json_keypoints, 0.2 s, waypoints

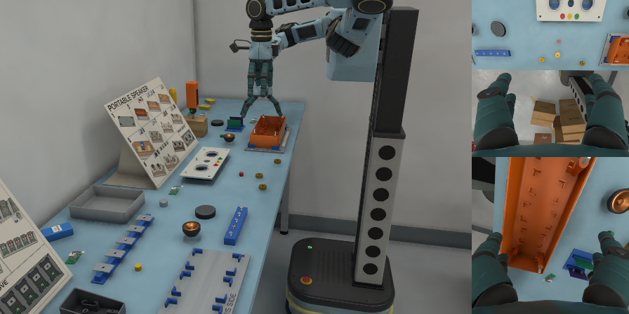R 371 -67 100, 0 0 -100, 94 34 0, 112, tips 19 -76 125, 19 76 125, -19 76 125, -19 -77 125. L 305 361 313, 0 0 -100, 0 -100 0, 112, tips 19 66 131, 19 -66 131, -19 -66 131, -19 66 131. Base. Camera 107 1561 597, 20 -90 -39, -98 -22 -1
{"right": {"points": [370.6, -66.5, 219.8, 309.0, -89.5, 99.8, 432.7, -44.4, 99.9], "thumb": [18.6, -76.3, 124.9], "index": [18.6, 76.4, 125.0], "middle": [-18.6, 76.3, 125.1], "ring": [-18.6, -76.8, 124.7]}, "left": {"points": [305.0, 361.4, 433.0, 304.8, 295.4, 313.1, 304.8, 427.1, 312.9], "thumb": [18.6, 66.1, 131.0], "index": [18.6, -66.1, 131.0], "middle": [-18.6, -66.1, 131.0], "ring": [-18.6, 66.1, 131.0]}, "base": [0.0, 0.0, 0.000]}

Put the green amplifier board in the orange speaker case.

{"right": {"points": [414.8, -88.5, 220.3, 367.3, -134.3, 100.4, 462.7, -43.5, 100.3], "thumb": [18.6, -76.2, 124.6], "index": [18.6, 76.2, 125.1], "middle": [-18.6, 76.6, 124.7], "ring": [-18.6, -76.5, 124.9]}, "left": {"points": [305.0, 361.3, 433.1, 305.0, 295.4, 313.1, 305.0, 427.1, 313.0]}, "base": [-0.1, 0.1, 0.000]}
